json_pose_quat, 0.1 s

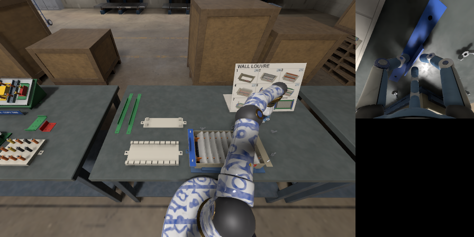R 590 -362 876, 2 0 -100, -98 -19 -2, 26, tips 0 -21 147, 18 10 147, -19 11 147. Base. Head 0 49. Camera 18 151 1546, 66 0 -75, 0 -100 0
{"arm": {"position": [0.590, -0.362, 0.876], "rotation": [0.006, -0.772, 0.636, -0.005], "gripper": 0.026, "thumb": [0.000, -0.021, 0.147], "index": [0.018, 0.010, 0.147], "middle": [-0.019, 0.011, 0.147]}, "base": [0.000, 0.000, 0.000], "head": [0.002, 0.851]}

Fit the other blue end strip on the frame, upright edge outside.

{"arm": {"gripper": 0.016, "thumb": [0.000, -0.015, 0.147], "index": [0.014, 0.008, 0.147], "middle": [-0.014, 0.008, 0.147]}}
